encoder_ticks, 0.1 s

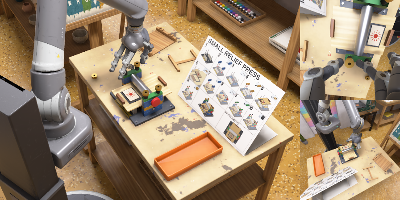R joints -31 26 -35 111 4 57 167, 555 15 150, 0 0 -100, -96 28 0, 34, tips 0 -30 176, 30 107 169, 0 27 178, -30 108 170. Torso joints 778. Base. Camera -529 -834 1305, 57 41 -71, 58 -81 0
1696,2342,1648,3314,2098,2695,3946,34,0,-30,176,30,107,169,0,27,178,-30,108,170,778,0,0,2048

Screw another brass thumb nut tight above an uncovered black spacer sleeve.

1706,2339,1661,3315,2091,2693,3902,35,0,-30,176,30,123,158,0,28,178,-30,121,161,778,0,0,2048
